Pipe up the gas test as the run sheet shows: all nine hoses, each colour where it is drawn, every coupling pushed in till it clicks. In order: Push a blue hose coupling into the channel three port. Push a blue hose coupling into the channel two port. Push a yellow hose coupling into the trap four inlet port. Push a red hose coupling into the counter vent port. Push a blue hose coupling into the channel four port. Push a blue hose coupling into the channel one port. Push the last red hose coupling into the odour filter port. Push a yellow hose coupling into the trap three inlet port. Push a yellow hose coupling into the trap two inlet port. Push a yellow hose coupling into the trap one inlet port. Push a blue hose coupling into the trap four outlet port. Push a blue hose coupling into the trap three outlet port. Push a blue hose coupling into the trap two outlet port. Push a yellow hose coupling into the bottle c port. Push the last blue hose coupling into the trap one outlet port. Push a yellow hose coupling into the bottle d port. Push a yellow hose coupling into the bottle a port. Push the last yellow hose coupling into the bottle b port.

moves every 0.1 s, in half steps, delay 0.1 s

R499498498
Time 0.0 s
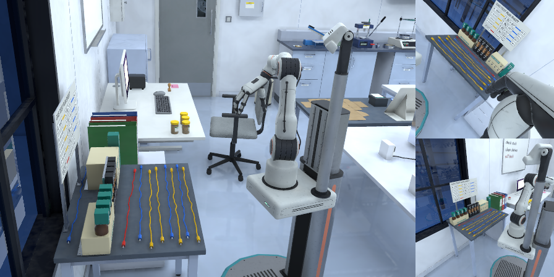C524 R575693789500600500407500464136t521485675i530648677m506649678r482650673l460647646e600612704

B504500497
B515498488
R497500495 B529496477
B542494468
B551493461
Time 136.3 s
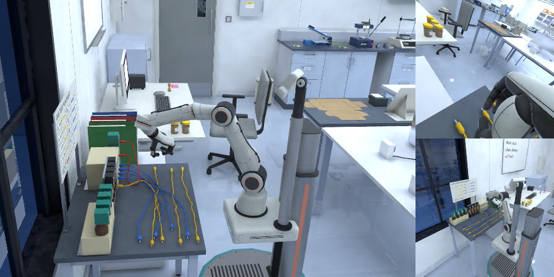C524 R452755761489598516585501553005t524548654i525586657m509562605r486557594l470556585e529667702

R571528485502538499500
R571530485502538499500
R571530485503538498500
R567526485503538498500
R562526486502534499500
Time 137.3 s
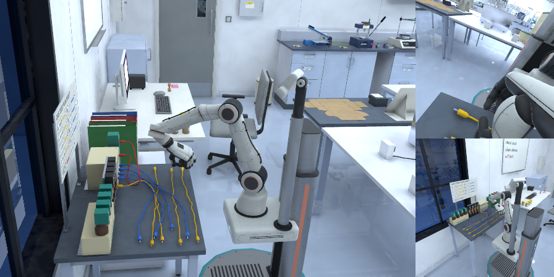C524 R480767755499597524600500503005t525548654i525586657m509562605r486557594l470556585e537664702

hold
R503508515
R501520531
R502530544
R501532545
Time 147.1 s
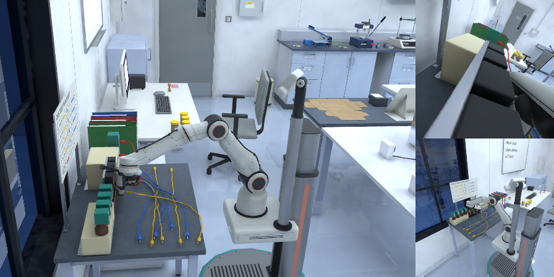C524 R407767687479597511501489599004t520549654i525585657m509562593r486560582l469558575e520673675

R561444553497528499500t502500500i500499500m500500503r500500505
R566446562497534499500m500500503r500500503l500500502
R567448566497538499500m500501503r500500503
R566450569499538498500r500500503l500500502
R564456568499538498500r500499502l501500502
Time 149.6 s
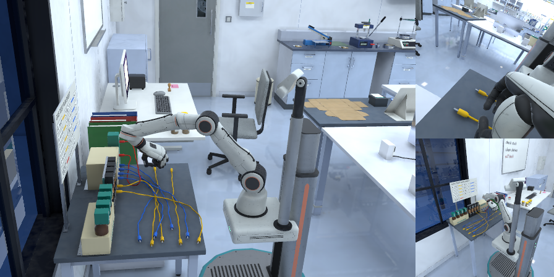C524 R443767754496597524599500516005t524547655i525586657m509562605r486557594l470555585e511680704

R500508514
R498518530
R496528541500498500500
R494530547
R497532535
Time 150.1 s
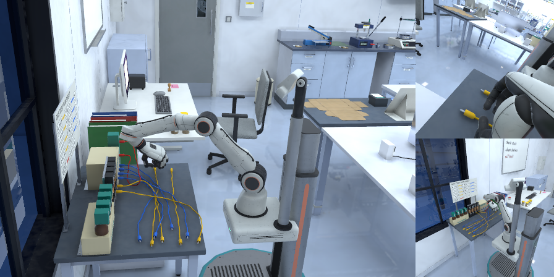C524 R442771760496597524599500517005t524547655i525586657m509562605r486557594l470555585e509683707

R499530520
R502526506
R501518502
R502510499
hold
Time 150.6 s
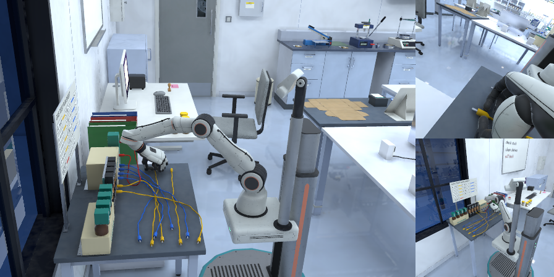C524 R441779765496597524599500517005t524547655i525586657m509562605r486557594l470555585e506687710

hold
Rt500504500i501495500
hold
Rt500504500i500495500
Rt500499500i500499500
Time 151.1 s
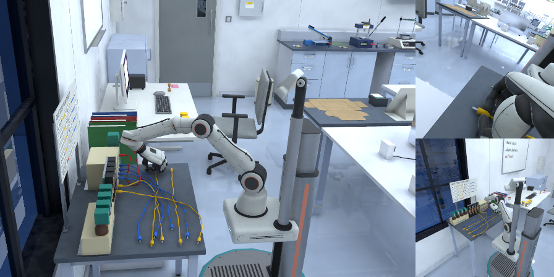C524 R441780765496597524599500517000t524550654i526582657m509562605r486557594l470555585e506687710

Rt501507497i501492496m500500498r500501498l500500498
Rt502516492i503484491m500500495r500500496l501500496
Rt503522488i504480487r500500496
R502498499t503520489i504481488m500500495r500500496l501501496
R502488499t503521489i504480488m500500496r500500496l501501496
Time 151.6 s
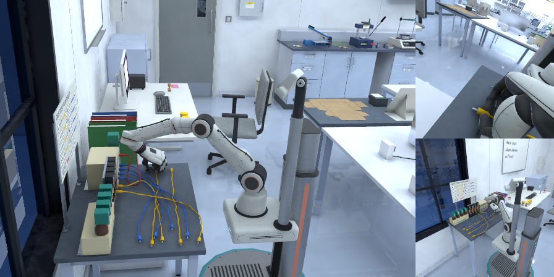C524 R441780765496597524599500517000t524553653i527580656m509562600r486557590l470555581e506687710

R502468499m500500496r500500496
R501442494500494500500m500500496r499501496l500501497
R498420487500486500500m500500496r499501496l500501497
R496408476500478500500m500500496r500501496l500501497
R495404467501472497500m500501496r500501497l500501497
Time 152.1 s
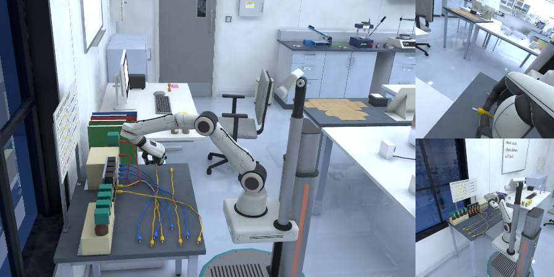C524 R441766763494597523597500524000t524553653i526579656m509562593r486557583l470557575e510682708

R495408456502466496500
R493416445502464496500m500502498r499502498l500501498
R493432438502464496500
R493444431502466499500
R493458423502466499500r500502499
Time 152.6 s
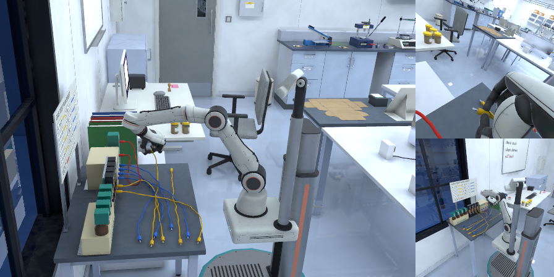C524 R438744749489597522584497554000t524553653i526579656m509564589r486559580l469559572e521672698

R494468418501466497500
R494480413501464497500
R495494415502464499500
R494508413502464499500
R494518413502464499500
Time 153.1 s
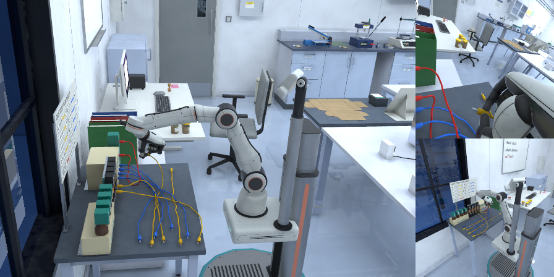C524 R436739726484597519561495579000t524553653i526579656m509564589r486561579l469559572e531665689

R494528418502464499500
R494536421500464500500
R493544423500466500500
R494548425500464500500
R494552425500464500500
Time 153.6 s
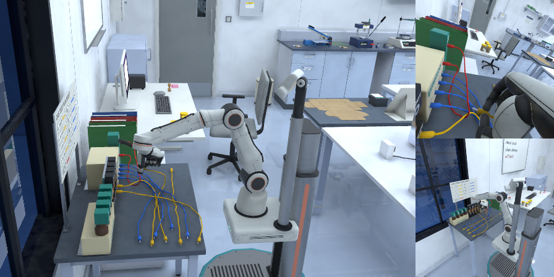C524 R433749703480597515531491595000t524553653i526579656m509564589r486561579l469559572e537663683

R494556425501464502500
R494560425501464502500
R494558428498464501500
R484550434498468501500
R465538446498474501500
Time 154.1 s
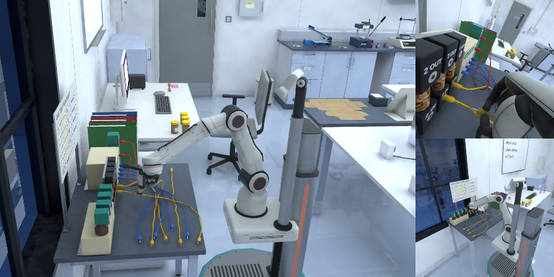C524 R430765682476597510498490599000t524553653i526579656m509564589r486561579l469559572e539663678

R454524463498484501500
R456510483498494501500
R468500495498498501500
hold
R498496504
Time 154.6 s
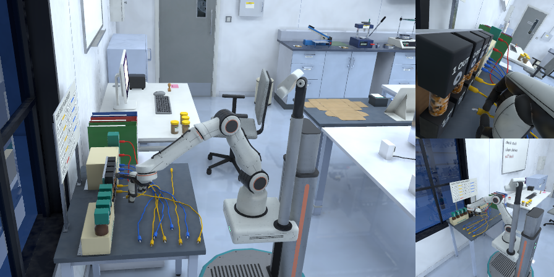C524 R420769674475597507488489599000t524553653i526579656m509564589r486561579l469559572e531667674

hold
hold
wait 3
R494500499501504502500
R486500500503508501500t505521489
R480502499504510499500
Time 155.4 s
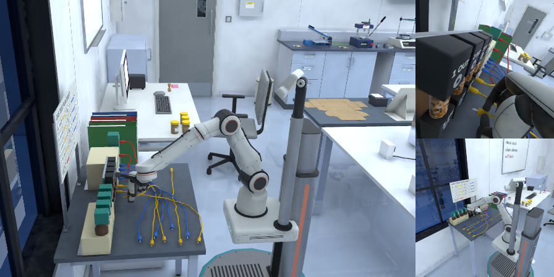C524 R419769675474596507489489599000t524553653i526579656m509564589r486561579l469559572e531667674

R480502499504510499500
R482502498503508501500
R483500499501506502500
R484498501501504502500
R484498501
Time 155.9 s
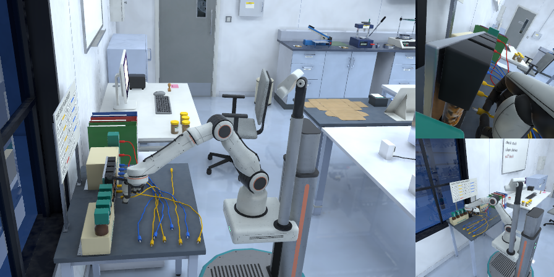C524 R414770674475596512496487599000t524553653i526579656m509564589r486561579l469559572e523673670

R486498500
R487498499
hold
hold
hold
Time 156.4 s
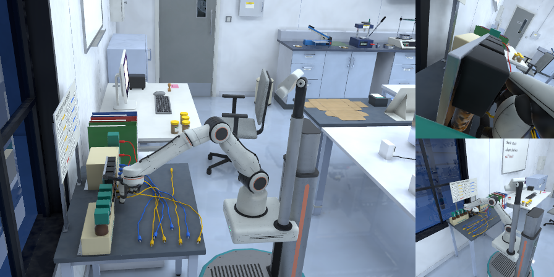C524 R410770674475596513498486599000t524553653i526580656m509564589r486561579l469559572e520675669

hold
hold
R493498500500496500500
R487498499500494500500
R484498498500500500500
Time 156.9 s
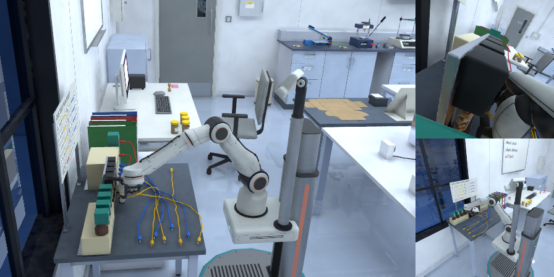C524 R410770674475596513497486599000t524553653i526580656m509564589r486561579l469559572e521675670

R483496496500506500500
R481498496500508500500
R476498496t505520490i504479488
R479498497
R478498495
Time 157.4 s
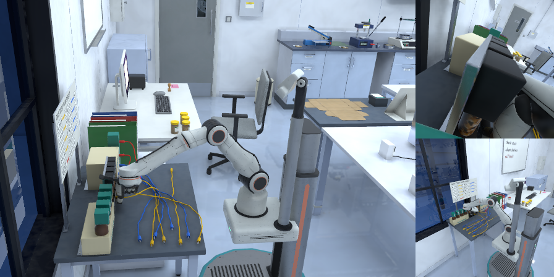C524 R408770674476596514501486599000t522553653i526580656m509564589r486561579l469559572e517678668

R479498497
hold
R484498498500498500500
R484498498
Rt506515493i502484491
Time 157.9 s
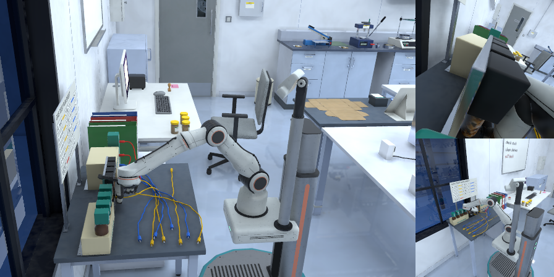C524 R406770673475596514502486599000t519554653i527580656m509564589r486561579l469559572e516678668

R489498498t502505498i500494497
R494498499t500499500i501500500
R503500501t501498500i501501500
R508502502t501498500i501501500
R510500501t501497500i500502500
R509494499t500497500i500503500
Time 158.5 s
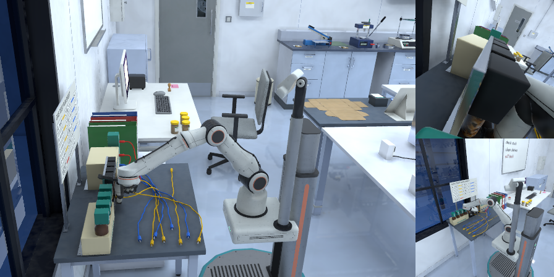C524 R406770673475596514501486599000t519552652i527582656m509564589r486561579l469559572e517678668

R511484498
R516474502500502500500
R529466515500508500500t503499501i499501500m500498507r500498506l501498505
R538462530497516499500t504499502m500497510r500498505l500498504
R545470547497526499500t504499501i499501500m500498511r500497509l500498508
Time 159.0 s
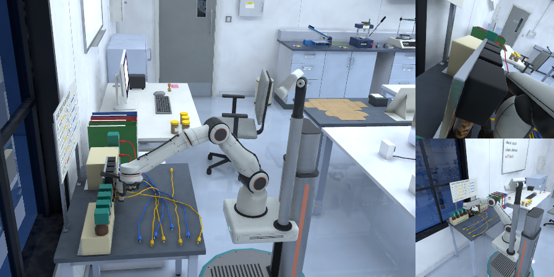C524 R410765674476596514503486599004t520549653i527585656m509563591r486560581l469558573e520675669

R546482560497534499500t502499501m499500508r500500505l500499504
R546488568497536499500t501499500i499500500m499501506r500501505
R546488568497536499500r500500503l501500502
R547488569497538499500t501500500m500500502r500498504
R547490569497538499500r500499502l501500502
